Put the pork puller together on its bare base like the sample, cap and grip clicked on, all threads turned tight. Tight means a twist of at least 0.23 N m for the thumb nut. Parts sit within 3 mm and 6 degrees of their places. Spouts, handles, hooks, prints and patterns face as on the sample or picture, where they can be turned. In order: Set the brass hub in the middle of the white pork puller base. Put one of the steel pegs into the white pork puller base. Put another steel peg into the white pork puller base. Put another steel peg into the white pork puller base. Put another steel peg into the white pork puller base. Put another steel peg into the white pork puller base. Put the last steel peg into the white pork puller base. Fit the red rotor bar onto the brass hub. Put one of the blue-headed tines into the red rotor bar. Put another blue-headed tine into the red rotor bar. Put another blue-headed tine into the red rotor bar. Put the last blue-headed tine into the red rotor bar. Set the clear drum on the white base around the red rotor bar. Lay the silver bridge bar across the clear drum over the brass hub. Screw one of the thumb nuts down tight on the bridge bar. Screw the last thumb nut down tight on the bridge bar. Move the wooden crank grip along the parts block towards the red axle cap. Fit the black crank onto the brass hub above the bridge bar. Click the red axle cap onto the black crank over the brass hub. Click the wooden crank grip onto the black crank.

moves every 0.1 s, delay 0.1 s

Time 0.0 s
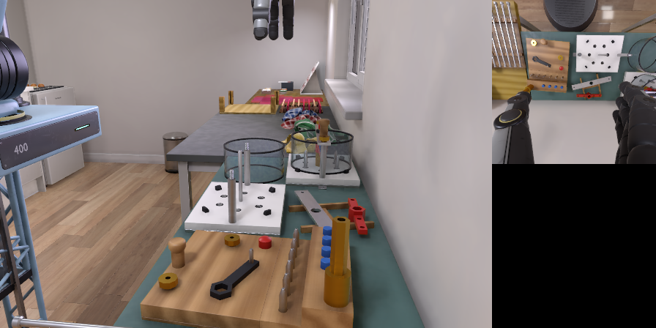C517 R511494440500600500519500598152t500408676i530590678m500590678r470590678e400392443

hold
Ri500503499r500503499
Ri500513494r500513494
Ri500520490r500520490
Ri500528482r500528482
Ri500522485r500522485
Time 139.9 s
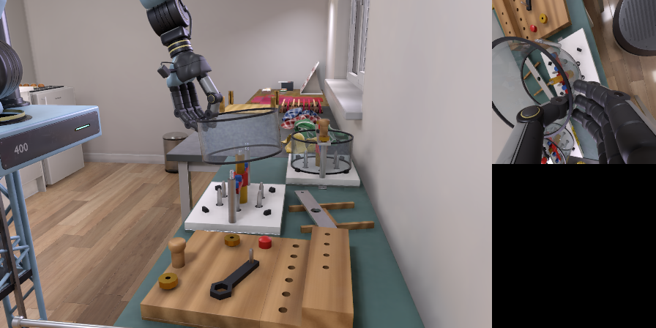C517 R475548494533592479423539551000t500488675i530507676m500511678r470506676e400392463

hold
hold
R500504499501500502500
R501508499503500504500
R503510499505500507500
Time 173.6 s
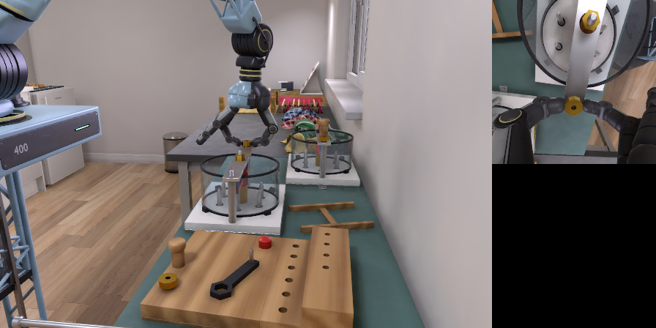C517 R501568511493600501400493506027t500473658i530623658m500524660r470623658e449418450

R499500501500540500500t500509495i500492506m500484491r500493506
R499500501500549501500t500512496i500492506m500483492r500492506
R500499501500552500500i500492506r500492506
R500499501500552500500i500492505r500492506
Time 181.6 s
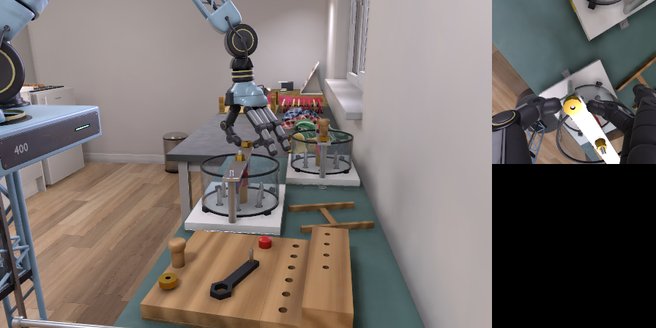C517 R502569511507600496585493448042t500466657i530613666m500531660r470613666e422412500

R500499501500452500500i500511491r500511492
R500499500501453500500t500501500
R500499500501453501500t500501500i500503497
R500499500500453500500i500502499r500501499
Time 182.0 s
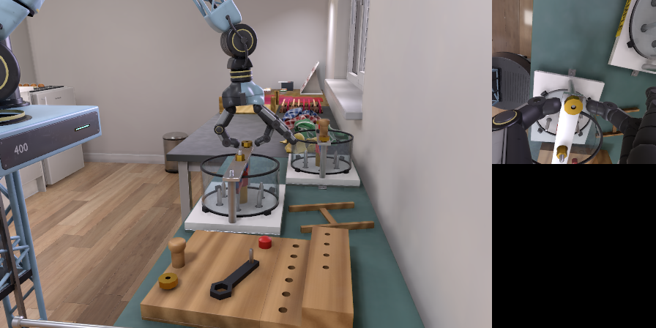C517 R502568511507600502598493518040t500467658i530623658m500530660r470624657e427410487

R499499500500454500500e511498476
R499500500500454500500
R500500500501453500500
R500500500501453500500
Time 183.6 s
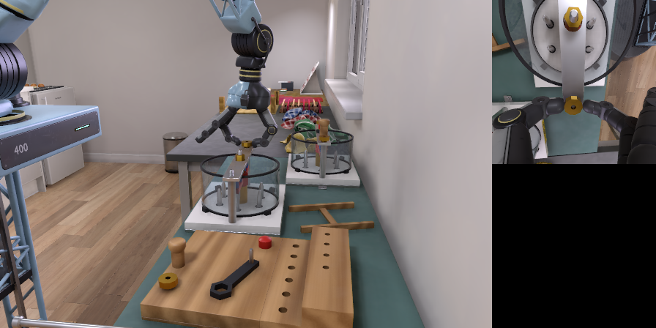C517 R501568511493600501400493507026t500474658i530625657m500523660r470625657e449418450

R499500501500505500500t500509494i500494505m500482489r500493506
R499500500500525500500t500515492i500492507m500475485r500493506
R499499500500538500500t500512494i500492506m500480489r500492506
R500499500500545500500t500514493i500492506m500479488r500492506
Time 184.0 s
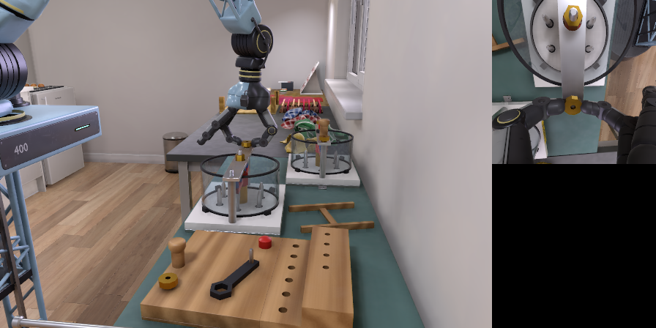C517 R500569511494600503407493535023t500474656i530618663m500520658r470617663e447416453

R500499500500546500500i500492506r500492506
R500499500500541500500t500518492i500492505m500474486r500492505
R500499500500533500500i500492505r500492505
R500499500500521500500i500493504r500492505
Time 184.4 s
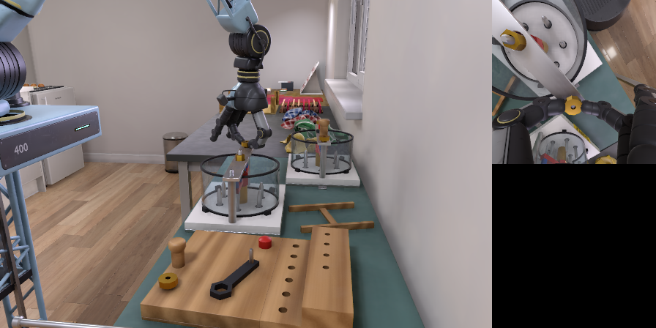C517 R501569511497600506444493583022t500475656i530607670m500521658r470607670e442413459

R499499500500509500500i500493504r500492505
Ri500493504r500492504
Rt500514494i500493504m500478489
Rt500513494m500479489
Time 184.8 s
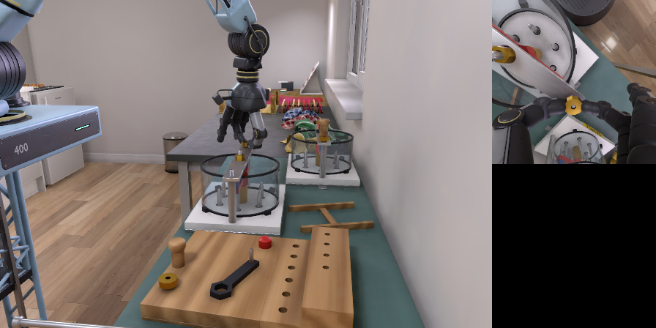C517 R501568511497600507451493587022t500475657i530600674m500521659r470598675e442413460

R499500500500505500500t500516493i500497501m500476487r500496501
R499500500500517500500t500517492i500499500m500475486
R500500501500531500500
R500500501500542500500t500516492i500498500
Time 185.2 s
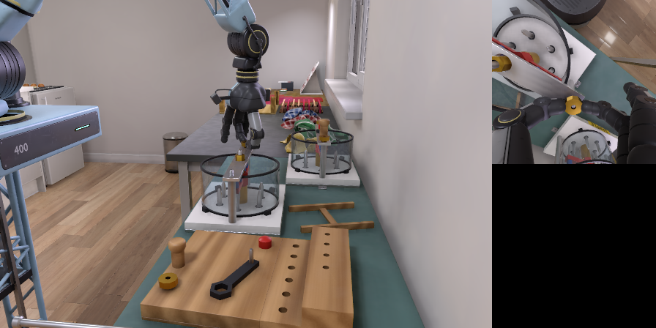C517 R501568511498600507475493596022t500475657i530597676m500521659r470594676e440412463

R500500501500547500500
R500500500500548500500
R500500500500545500500
R500500500500537500500
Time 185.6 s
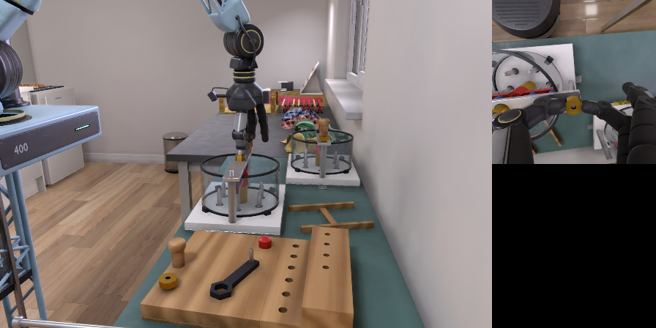C517 R501568511503600507543492590022t500475657i530594676m500521659r470594676e434410472

R500500500500527500500e491499518
R500500500500514500500
hold
hold
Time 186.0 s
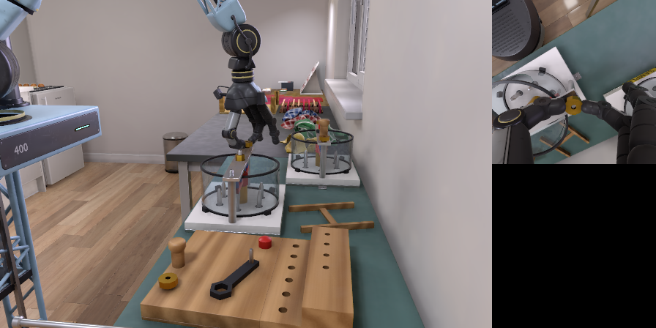C517 R501568511505600506565492576022t500475657i530594676m500521659r470594676e432409477

R500500500500511500500t500514494i500498501m500478489r500499501
R500500500500525500500t500510496i500494503m500483492r500495502
R500500500500536500500t500507498i500495502m500487495
R500501499500543500500t500510496i500499501m500483492r500499501
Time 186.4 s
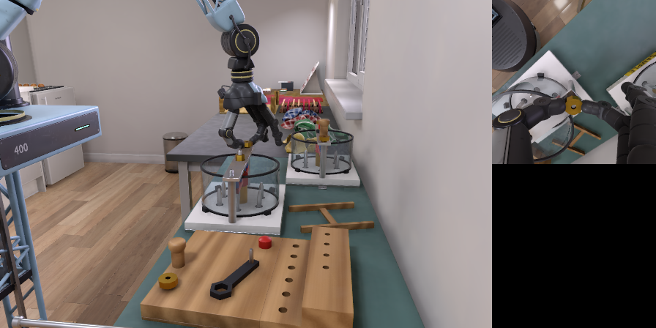C517 R501568511506600505586492550023t500475657i530590678m500521659r470591678e429409482

R500501499499547501500t500512494i500502499m500480490r500502499
R500501499499547501500t500515493i500504499m500477487r500503499
R500501499500541500500t500516492m500475486r500503499
R500501499500532499500i500502499m500474486
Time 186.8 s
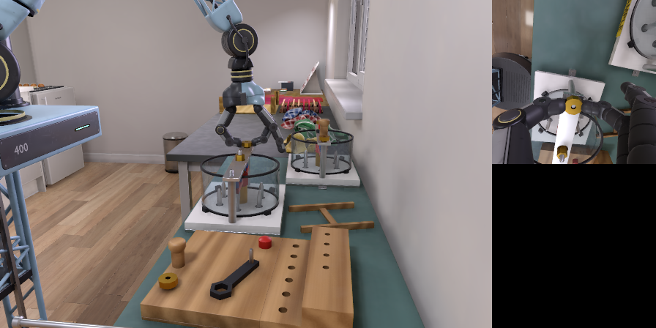C517 R501568511507600500599493485022t500475657i530594677m500521659r470593677e425410493

R500501499499519500500t500516492
hold
R500501499500501500500
hold
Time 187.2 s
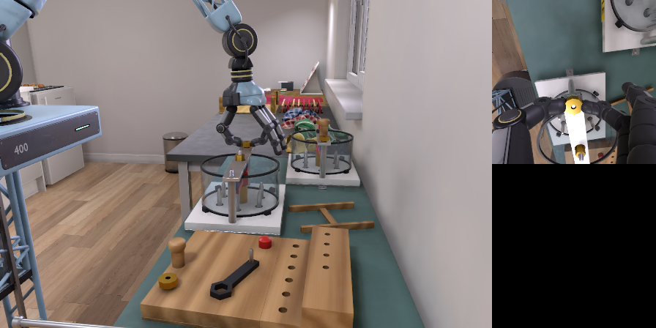C517 R501568511507600498594493468022t500475657i530594676m500521659r470595677e423411496

Rt500514493m500478488
R500501499500510500500t500506498m500490496
R500501499500522500500t500499500m500499500
R500501498500528500500m500500501
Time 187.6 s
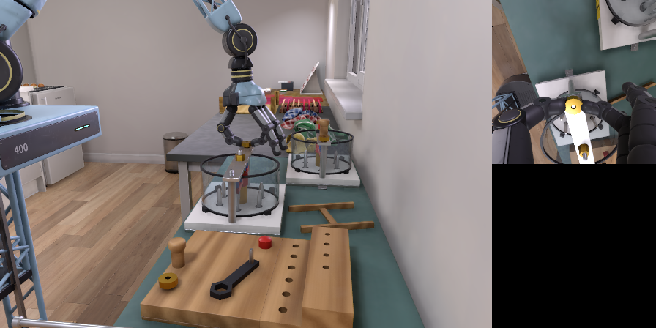C517 R501568511506600497588493453024t500475657i530594676m500522659r470595677e422412499

R500501498500530500500t500499500m500500499
R500501498500531500500m500501500e494507521
R500501499500529500500t500498500m500502500
R500501500500510500500t500494501i500507497m500507500r500507497
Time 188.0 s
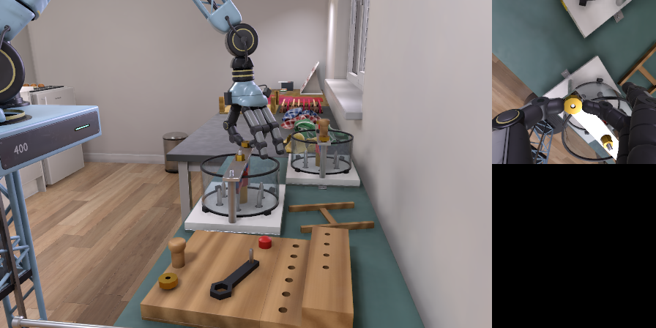C517 R501568511504600495558493419027t500473657i530594676m500523659r470595677e420414506

R500500499500485500500t500493501i500516491m500508500r500517491
R501500499500466500500i500517491r500517491
R500499501500456500500t500498501i500516490m500503501r500516490
R500499501500453500500t500499500i500514490r500512491
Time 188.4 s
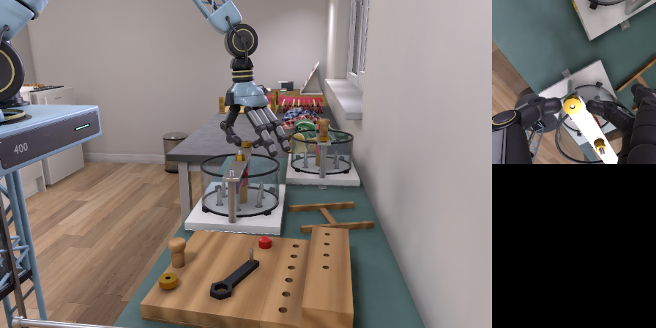C517 R502569511506600497586493450041t500467658i530611667m500531660r470613667e422412500

R500499500500453500500i500513490m500499500r500507494
R500499500501453500500t500501500m500499500r500505496
R500499501501453500500r500505495
R499499500500454500500i500502498
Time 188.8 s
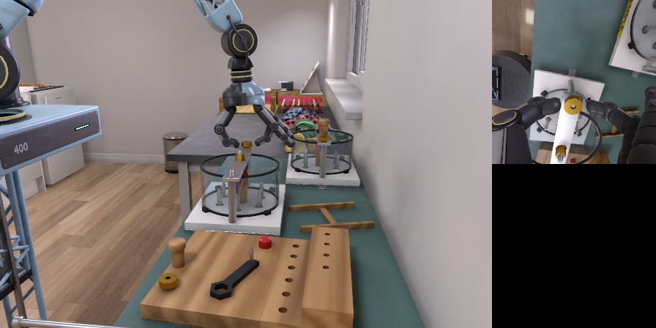C517 R502568511507600502598493520040t500467658i530623658m500530660r470618663e427409487

R499499500500454500500r500505496
R499500500501453500500i500501499e512500474
R500500500501453500500
R499500500500453500500r500505496
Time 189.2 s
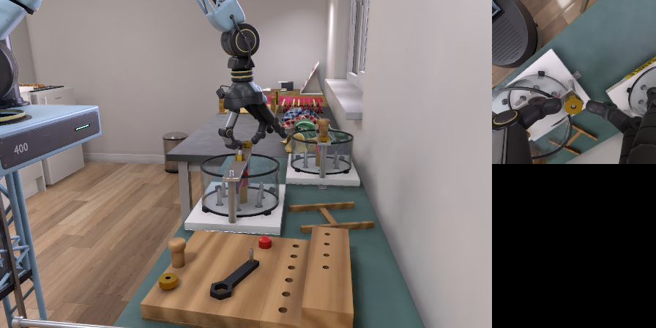C517 R501568511505600506561492579039t500468658i530625657m500530660r470621661e432409476

R500500500500453500500r500504496
R500500500500453500500
R500500499500454501500
R499499500501453501500
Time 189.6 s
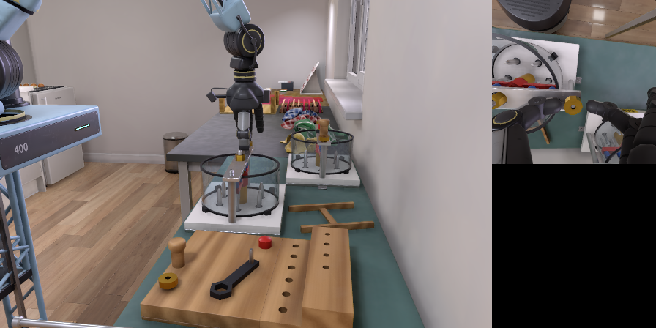C517 R501568511500600507493493600039t500468658i530625657m500530660r470624657e438411466

R499500499501451500500
R500500499500450500500
R500500500500450500500t500501500e513508484
R500501500500449500500t500504500m500496500
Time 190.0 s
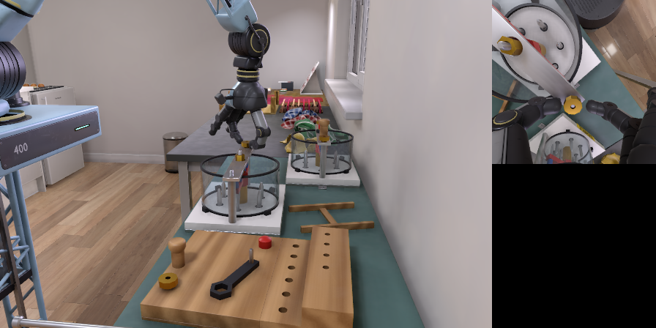C517 R501568511495600505426493567039t500468658i530625657m500530660r470625657e444414457

R500500499500449500500t500508500m500492500
R500500499500455500500t500511500m500489500
R500500500500464500500t500500499i500499501m500498499r500500501
Rt500504497i500495504m500492495r500495505
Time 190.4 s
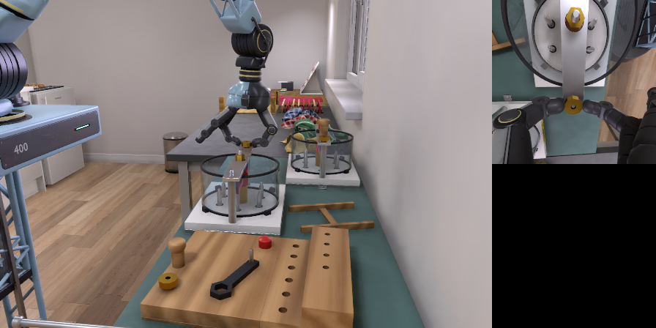C517 R501568511493600501400493505026t500474658i530625657m500523660r470625657e449418450

R499501501500506500500t500510493i500493506m500482488r500493506
R499500500500524500500t500516491i500492506m500476485r500491507
R500499500500535500500i500492506m500478487r500491507
R500499501500540500500t500518492i500492506m500475487r500492506
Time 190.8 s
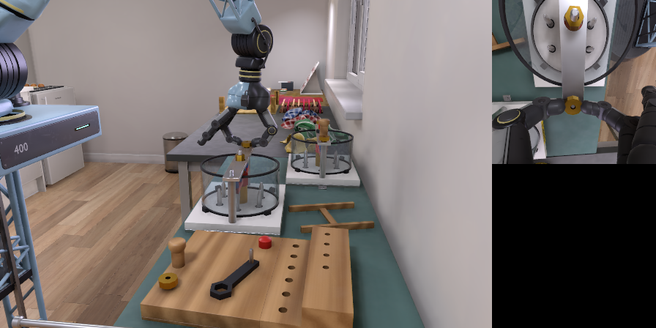C517 R501569511493600502406493533023t500474656i530616663m500521657r470616664e447417453

R500499501500541500500i500492505r500492505
R500499500500536500500i500492505r500492505
R499500500500528500500i500492505m500474486r500492505
R499500500500517500500i500492505r500492505
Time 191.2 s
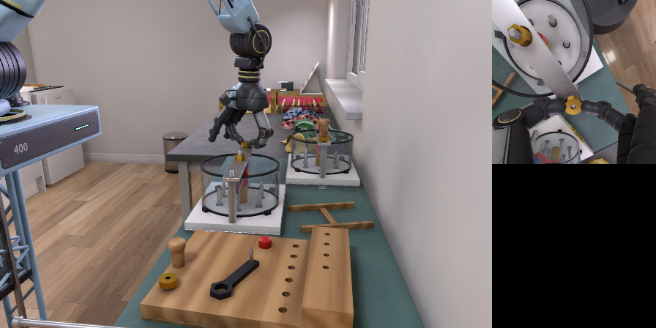C517 R501569511496600506436493576022t500475657i530607669m500521658r470607670e444414457

R499500500500507500500i500492504r500492505
Ri500492504
Ri500493504r500497501
hold
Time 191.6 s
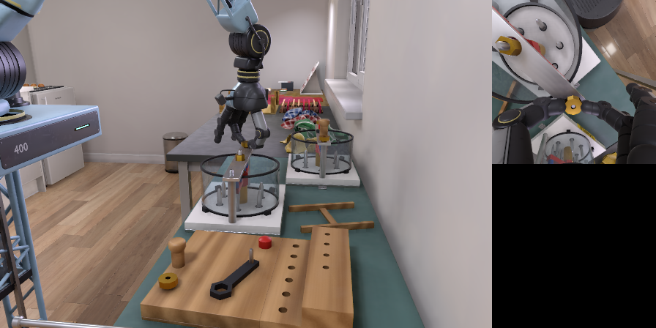C517 R501568511496600506441492581022t500475657i530598674m500521658r470599675e443413458

R499500500500506500500
R500500500500518500500i500498501m500475486r500497501e493496512
R500500501500531500500
R500500501499542500500
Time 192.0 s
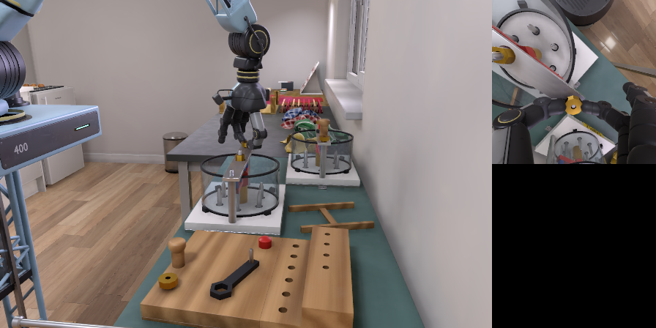C517 R501568511497600507464492593022t500475657i530595676m500521658r470597675e441412462

R500500501499548500500
R500500501500549500500
R500500500500545500500
R500500500500537500500
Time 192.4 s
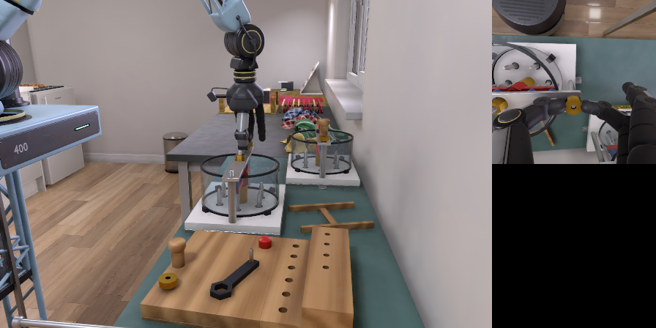C517 R501568511502600508534492594023t500475657i530595676m500521659r470596676e435410471

R500500500499526500500
R500500500499513500500
hold
hold
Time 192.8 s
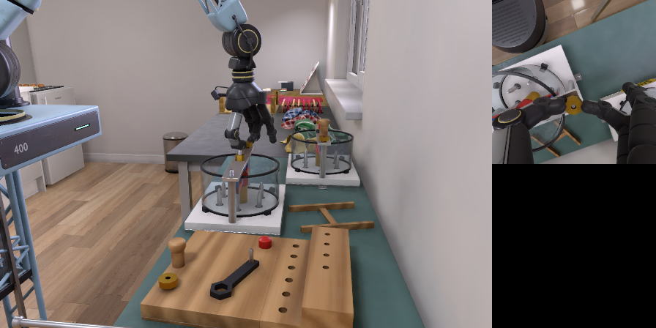C517 R501568511504600506554492584023t500475657i530595676m500522659r470596676e433409475

R500501500500512500500
R500501500500523500500
R500500500500527500500
R501501500500526501500
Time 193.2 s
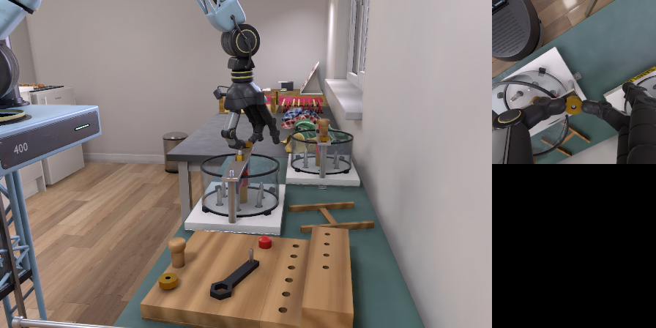C517 R501568511506600506573492568024t500475657i530595676m500522659r470596676e431409478

R501501500500517501500
hold
hold
Rt500513494m500480490r500499500
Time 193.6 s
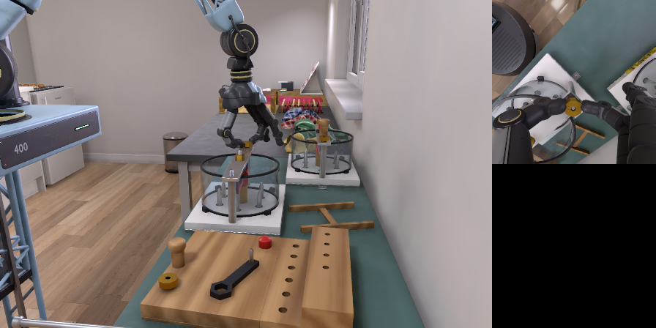C517 R501568512506600505581492558022t500475657i530595676m500521659r470596676e430409481

Rt500504498m500492497
R502500497500501500500t500499500m500499500r500501500
Rm500501500r500501500
Rt500499500
hold
R501501498t500498500m500502500
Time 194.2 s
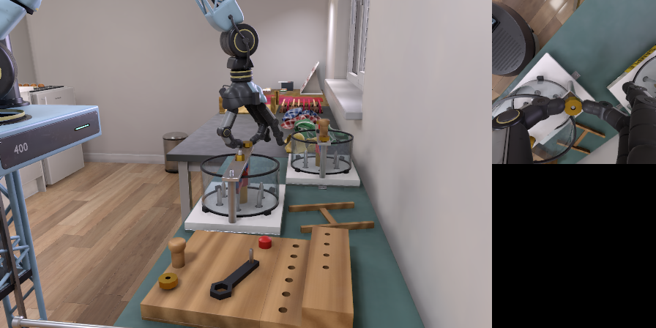C517 R501568512506600505582492557027t500473657i530595676m500524660r470596676e430409481

Rt500493501i500510495m500507500r500509495
Rt500491502i500517491m500509500r500517490
Rt500492501i500520488m500507500r500520488
Rt500497500i500516489m500503500r500516489
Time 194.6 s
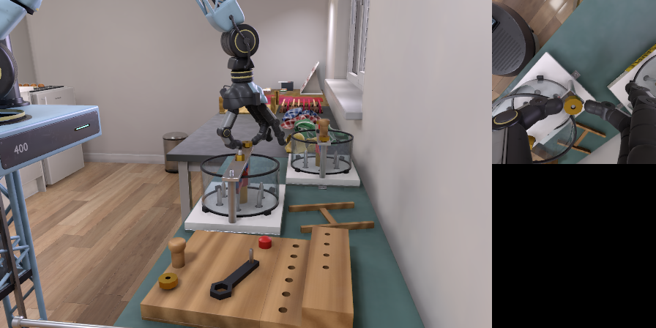C517 R502569511506600505582492557040t500467658i530606671m500530660r470606670e430409480

Ri500513490r500512491
Rt500501500i500510492m500499500r500509493
Rt500502500r500507495
Ri500504497
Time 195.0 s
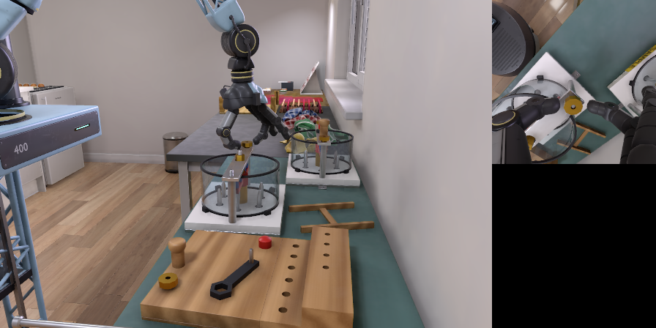C517 R501569511506600505582492557043t500465658i530622659m500532660r470622659e430409480

hold
hold
Rr500501499
R500498500
